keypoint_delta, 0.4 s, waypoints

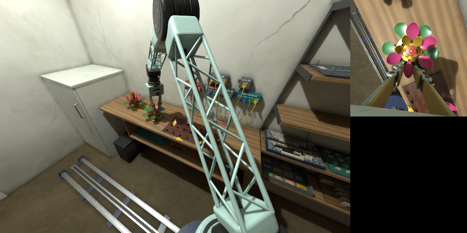R -159 564 839, -2 100 0, 87 2 49, 36. Base. Head -20 37. Camera 682, 0 60 80, 100 0 0

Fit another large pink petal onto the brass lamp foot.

R500508500504500502496500498 B500500500
